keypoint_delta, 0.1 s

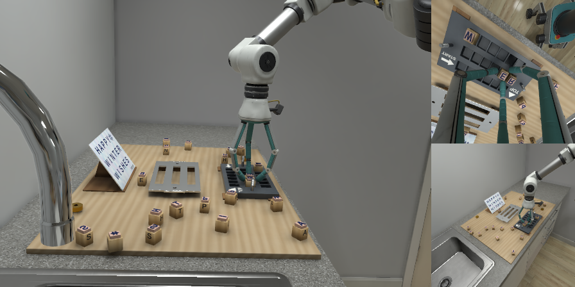R 106 314 915, 0 100 -1, 8 -1 -100, 30, tips 0 -21 199, 20 11 200, -19 10 199. Base. Camera 360, 1 25 97, 100 -5 0

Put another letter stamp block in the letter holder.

R500489500499500506500500495t500496500i502502500m498502500 B500500500
